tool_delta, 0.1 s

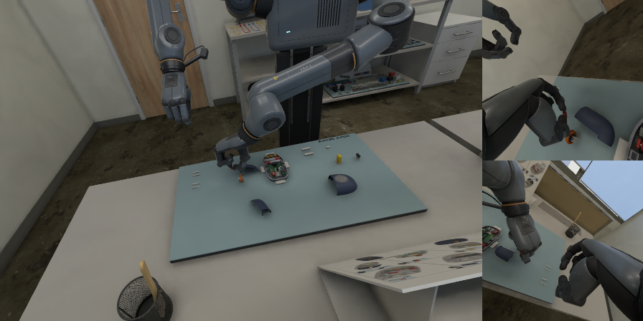R -200 323 598, 1 100 0, -3 0 -100, 2, tips 17 33 108, 25 59 109, 6 44 75, -13 40 67. L -94 461 528, -15 98 -16, 92 8 -39, 0, tips 17 -33 108, 25 -56 109, 6 -44 67, -13 -40 59. Base. Camera 1259, -9 63 77, 99 14 0

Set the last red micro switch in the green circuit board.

R500500500500500500501t500500500i499500500m500500499r500500499 L508532488505502522499t501497499i500503498m500499498r500499499 B500500500
